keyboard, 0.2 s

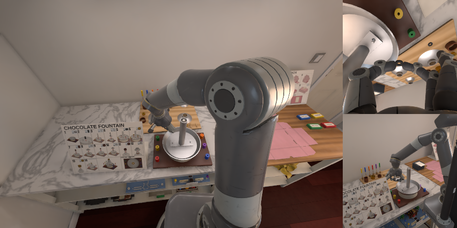R -35 623 500, 14 95 27, -79 -6 61, 14, tips 0 -21 158, 30 101 173, 0 16 161, -30 101 173. Base. Camera 782, 0 71 70, 100 0 0

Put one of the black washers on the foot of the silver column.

> d16 f8 s38 i1 e4 x14
